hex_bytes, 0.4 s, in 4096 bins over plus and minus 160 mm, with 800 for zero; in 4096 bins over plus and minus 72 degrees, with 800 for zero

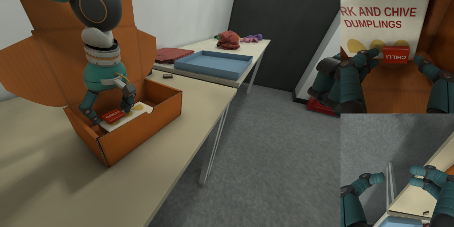R 239 104 151, -14 99 7, -99 -14 -1, 43, tips 0 -31 129, 12 29 130, -12 29 130. L -159 208 304, -21 96 17, -64 0 -77, 68, tips 0 41 146, 12 -42 146, -12 -45 147. Base. Head 0 35. Camera 258, 0 57 82, 100 0 0

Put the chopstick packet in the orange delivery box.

800800800800800800A878008008008008008008008008007E88007AA8008008007A1800800800800800800800820800800800800800800
